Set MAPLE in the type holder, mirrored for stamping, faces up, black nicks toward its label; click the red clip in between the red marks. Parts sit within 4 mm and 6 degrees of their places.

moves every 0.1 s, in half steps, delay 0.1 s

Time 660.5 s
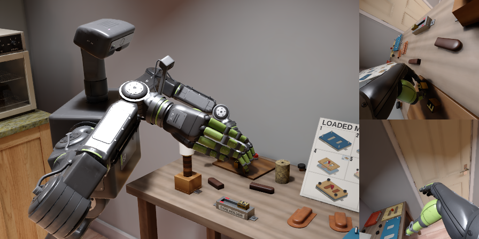C519 R523595483583552521533485407096t515488623i521606624m504606625r487607622l472604602e442609438 L554697661536593509476500597009t515471624i515437626m507456574r490460566l479460559e470620701

Lt500496499i501506498
Lt501489497i502512496m500500497r500499498l500500498
Lt502482494i503517493r500500497
Lt502481493i503517493m500500497r500500497l501500497
Lt502481494i503518493m500500497r500500497
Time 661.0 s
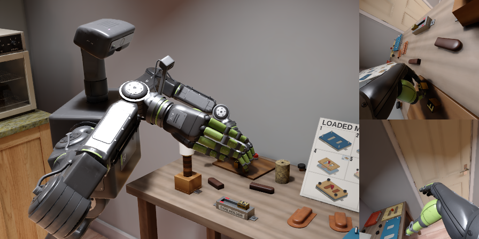C519 R523595483583552521533485407096t515488623i521606624m504606625r487607622l472604602e442609438 L554697661536593509476500597007t515469624i516439625m507456572r490460564l479460557e470620701

Lm500500497r500500497l501499498
Li502519493m500500497r500500497l500500498
Lm500500497r500500497l500500498
hold
L498488499m500500497r500499497l500499498
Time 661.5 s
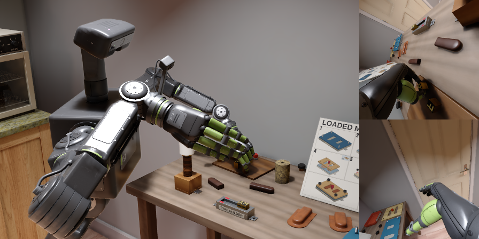C519 R523595483583552521533485407096t515488623i521606624m504606625r487607622l472604602e442609438 L554697661536593509476500597007t515469624i515439625m507456567r490460560l479460554e470620701

L498470499
L500452497500496500500m500500497l500499498
L502438494500486500500
L504440488501476498500m500499498r500499499l500499499
L506454482501468498500
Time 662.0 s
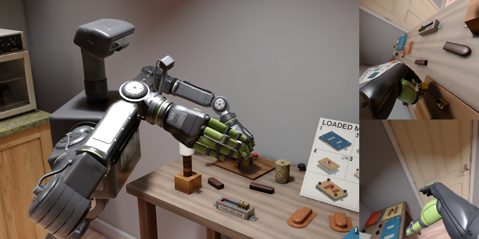C519 R523595483583552521533485407096t515488623i521606624m504606625r487607622l472604602e442609438 L554686660535593511469500595007t515469624i515439625m507456563r490459557l478459551e467618702

L509468477500462500500
L509478477500460500500r499498499
L512482474501462498500
L513482472500462497500
L515482472500460497500
